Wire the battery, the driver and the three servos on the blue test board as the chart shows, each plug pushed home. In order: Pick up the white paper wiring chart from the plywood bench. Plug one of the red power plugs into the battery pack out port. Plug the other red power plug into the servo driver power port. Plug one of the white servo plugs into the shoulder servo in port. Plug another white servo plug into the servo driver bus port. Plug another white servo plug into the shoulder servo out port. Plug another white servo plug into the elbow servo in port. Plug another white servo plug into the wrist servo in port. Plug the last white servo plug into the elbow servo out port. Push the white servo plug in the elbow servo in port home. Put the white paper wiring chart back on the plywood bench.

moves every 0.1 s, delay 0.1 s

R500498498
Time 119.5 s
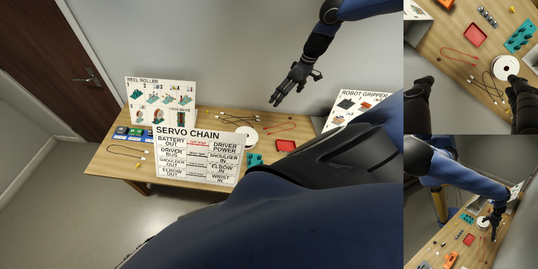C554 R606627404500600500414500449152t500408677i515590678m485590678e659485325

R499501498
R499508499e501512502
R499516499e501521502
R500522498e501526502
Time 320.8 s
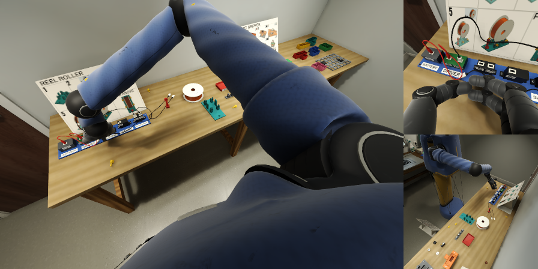C554 R372655358448577538569512571000t500491658i515505659m485505659e489539394

hold
hold
hold
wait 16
R500500502498501498500i500501500
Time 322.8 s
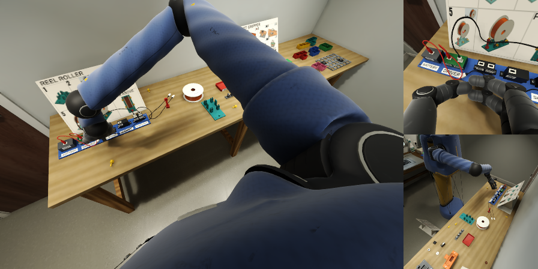C554 R372655358448577538569512571000t500491658i515505659m485505659e489539394

R501501505494503495500t500497500i500505501m500504501
R501501509486506490500t500491501i500511501m500511501
R501501512480508484500t500487502i500514501m500514501
R501501514478509481500t500490500i500511500m500512500
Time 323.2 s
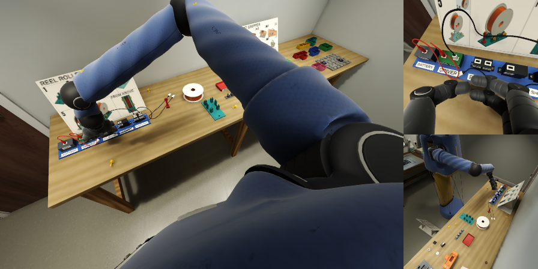C554 R372656361459586529575514565003t500486659i515512660m485511660e490539394

R501502514478510480500m500507500
R501503514479511479500
R500502513481511479500e464498481
R500501509486508484500e467488481
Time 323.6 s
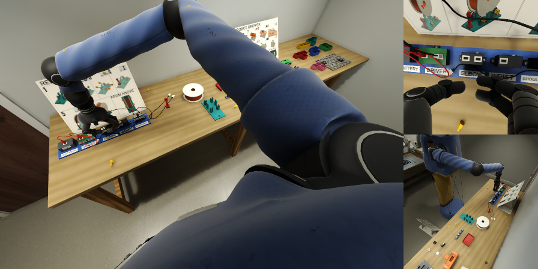C554 R373658367489599503587508549020t500478658i515520660m485520660e484540391

R500499506492505490500e473485483
R502499504496503494500e482488488
R501499503e489491492
R500499501500500499500
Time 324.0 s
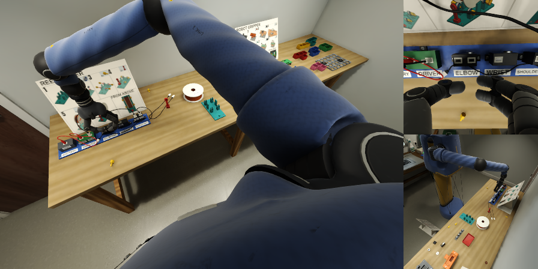C554 R375659370503600492591501542020t500478658i515520660m485520660e475535385

hold
R500499499
hold
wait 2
R502507500
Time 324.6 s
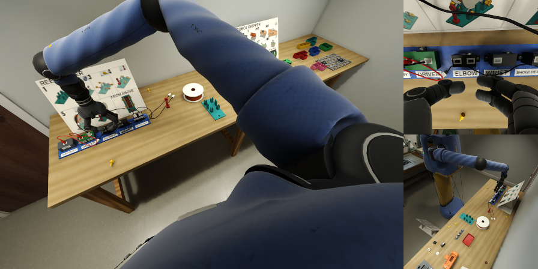C554 R374659370504600492591500542020t500478658i515520660m485520660e473533384

R505517501
R506526502
R505529501
R504524500
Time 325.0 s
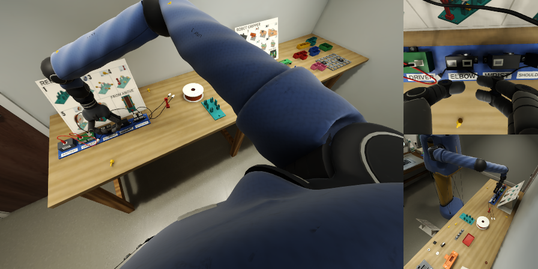C554 R376665371504600492591500542020t500478658i515520660m485520660e474537385

R502516499
R500508499
R500504498
Ri500501501
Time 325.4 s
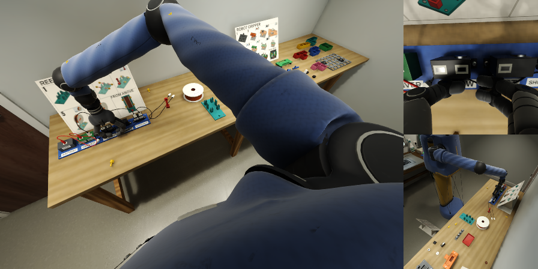C554 R377674371504600492591500542020t500478658i515520659m485520660e474542385

hold
hold
R501500497t500500501i500502502
R502499494
R505499489i500503503
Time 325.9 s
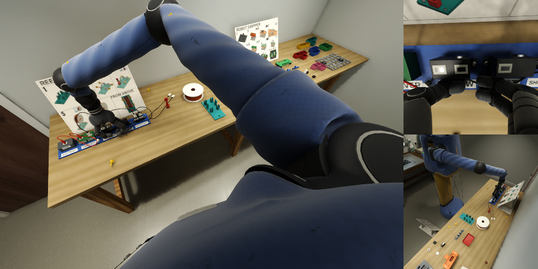C554 R377674371504600493591500542019t500478658i515519659m485520660e474542385

R508499486
R509500485
R509501485
R508503487
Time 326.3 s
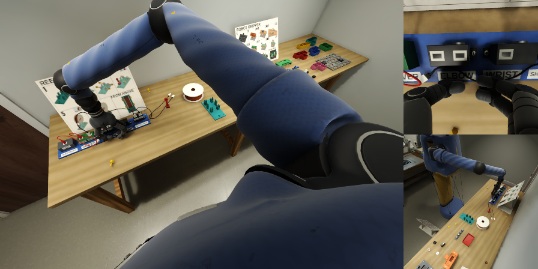C554 R380673367503600493591500542020t500478659i515520660m485520660e476542386

R506504489
R506503489
R508500487i500500499
R512500484i500501500
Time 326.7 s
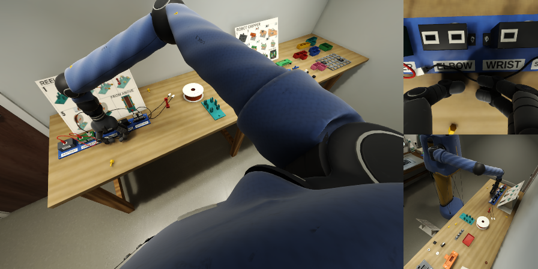C554 R383675362503600493591500542020t500478659i515521660m485520660e478543387

R516500481i500501500
R519500481i500500501
R522500480
R523500480
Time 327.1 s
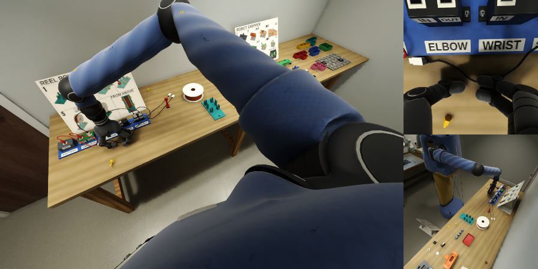C554 R390675356503600493591500542020t500478659i515520660m485520660e482543390

R525500481i500501501
R526500483
R527500484t500500499i500502501
R528500486e516500507
